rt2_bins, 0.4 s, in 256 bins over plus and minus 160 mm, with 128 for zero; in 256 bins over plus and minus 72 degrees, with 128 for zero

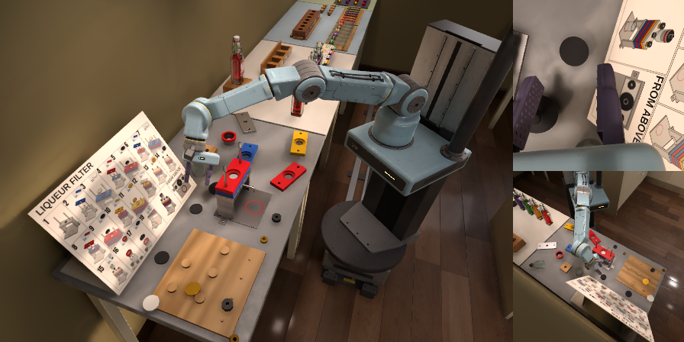R 832 -90 963, 44 40 -80, 88 -36 30, 51. Base. Camera 1024 636 1689, -37 -62 -69, -87 50 1

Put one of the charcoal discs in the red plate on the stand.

0 133 126 98 155 144 96 76 128 128 128
